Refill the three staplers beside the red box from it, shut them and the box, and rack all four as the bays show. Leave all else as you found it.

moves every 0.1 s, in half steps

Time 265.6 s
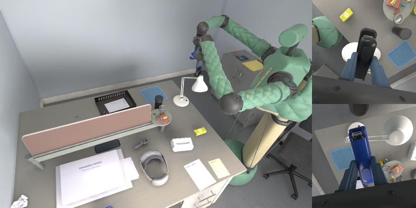C542 R600689621500600500543500410027e676651722 L596690562500600500411500546027e616662442

B510438512
B510437512
B510434513
B510434514
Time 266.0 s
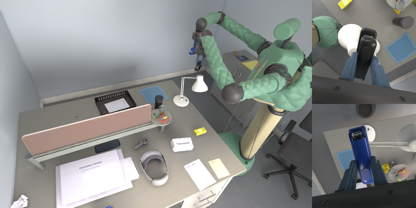C542 R601689642500600500547500412027e673651745 L600690583500600500410500543027e625662463

B511433514
B510437512
B510436512
B510437513
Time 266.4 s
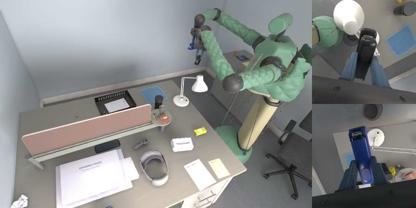C542 R602689665500600500550500413027e669651770 L602690606500600500408500540027e632662486

B510439512
B509442511
B508444511
B508449511
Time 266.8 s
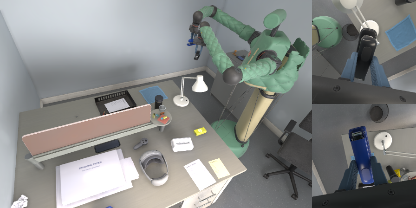C542 R601689682500600500553500415027e665651792 L604690623500600500407500537027e638662507

B508452509
B507456508
B506459508
B505466507
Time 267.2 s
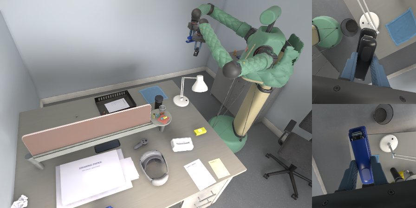C542 R601689700500600500555500417027e661651809 L605690641500600500406500534027e642662523

B504470506
B503475505
B503481504
B502486503
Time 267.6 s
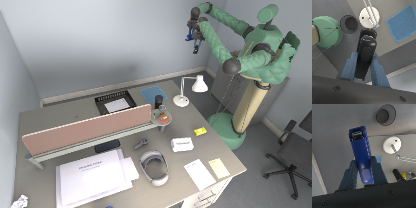C542 R600689708500600500557500418027e659651819 L606689650500600500405500532027e644662533

B501492502
hold
B501498502
B502496504
